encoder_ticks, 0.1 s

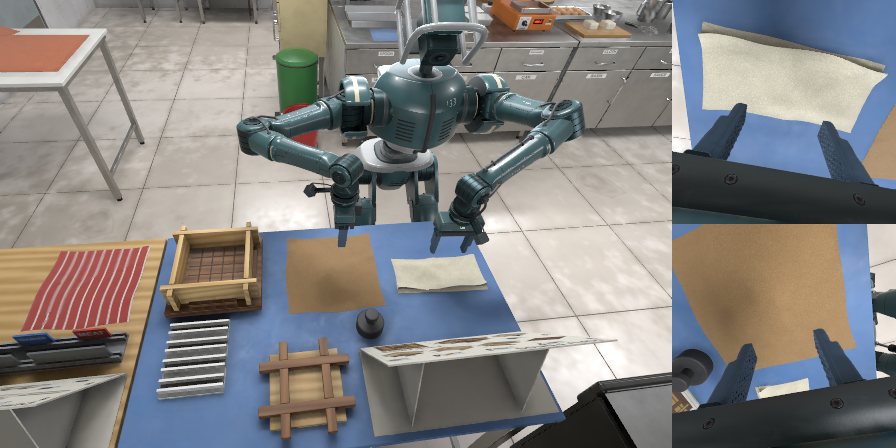R joints 94 65 -85 113 -86 97 -37, 411 -292 138, 0 -1 -100, -100 8 0, 60. L joints 113 8 -117 85 117 -70 63, 466 -3 107, -1 0 -100, -7 -100 0, 75. Torso joints 321. Base. Camera 1058 -423 862, -68 12 -72, 13 99 4
3116,2785,1080,3336,1074,3157,1629,60,3331,2136,717,3012,3375,1246,2763,75,321,0,0,2048

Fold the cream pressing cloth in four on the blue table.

3116,2784,1080,3335,1075,3158,1630,60,3295,2119,678,2998,3359,1290,2774,75,320,0,0,2048
